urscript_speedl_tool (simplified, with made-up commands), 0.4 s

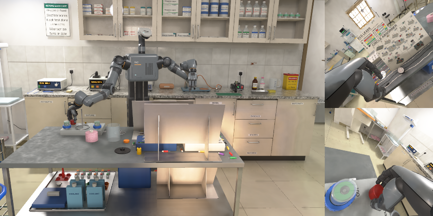R -661 582 1945, 0 100 0, -73 0 69, 42, tips 16 17 124, 26 76 125, 6 76 125, -14 43 57. L 232 365 2144, 0 100 0, -1 0 100, 12, tips 17 -27 123, 25 -66 125, 6 -44 75, -13 -40 67. Base. Camera 656, 0 24 97, 100 -2 0

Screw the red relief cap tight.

right: speedl(in_tool([0.000, 0.000, 0.001, 0.00, 0.00, -1.75]), a=5)
right: rq_move(132)
right: set_thumb([0.000, 0.003, 0.000])
right: set_index([0.000, 0.000, 0.000])
right: set_middle([0.000, 0.000, 0.000])
right: set_ring([0.001, -0.005, 0.014])
left: speedl(in_tool([0.000, 0.000, 0.000, 0.00, 0.00, 0.00]), a=5)
left: rq_move(223)
left: set_thumb([0.000, 0.000, 0.000])
left: set_index([0.000, 0.000, 0.000])
left: set_middle([0.000, 0.000, 0.000])
left: set_ring([0.000, 0.000, 0.000])
set_base([0.000, 0.000, 0.000])
